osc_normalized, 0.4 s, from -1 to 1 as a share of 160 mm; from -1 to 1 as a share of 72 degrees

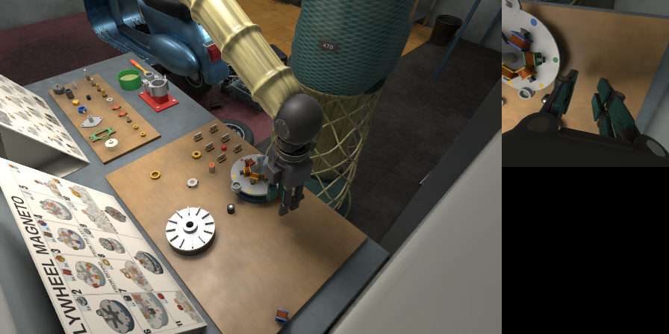R 714 94 105, -1 0 -100, 51 86 0, 36. Base. Camera 1115 207 655, -60 -30 -74, -48 88 3

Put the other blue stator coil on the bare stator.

[0.611, 0.348, -0.080, -0.002, 0.000, 0.227, 0.35, 0.000, 0.000, 0.000]
